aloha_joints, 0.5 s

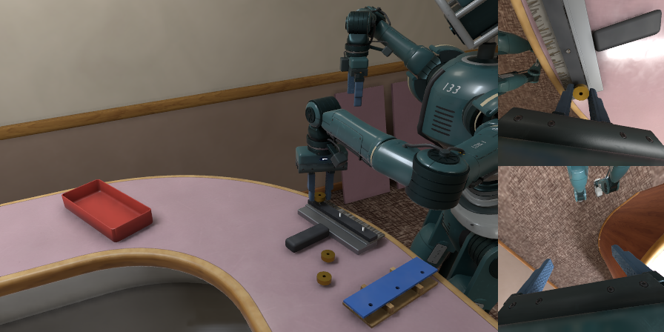R joints 127 52 -94 127 -57 96 -104, 304 -178 177, 0 0 -100, 0 100 0, 110. L joints 93 47 -86 108 -86 95 158, 439 186 54, 1 -1 -100, 99 12 1, 28. Torso joints 478. Base. Camera 541 1084 590, 6 -89 -45, -100 -5 -5
[1.626, 0.813, -1.498, 1.882, -1.504, 1.656, 2.760, 0.26, 2.220, 0.911, -1.646, 2.214, -0.988, 1.681, -1.820, 1.00, 0.478, 0.000, 0.000, 0.000]

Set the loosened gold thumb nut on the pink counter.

[1.696, 0.763, -1.486, 1.795, -1.441, 1.705, 2.325, 0.22, 2.226, 0.908, -1.643, 2.206, -0.981, 1.688, -1.822, 1.00, 0.474, 0.000, 0.000, 0.000]
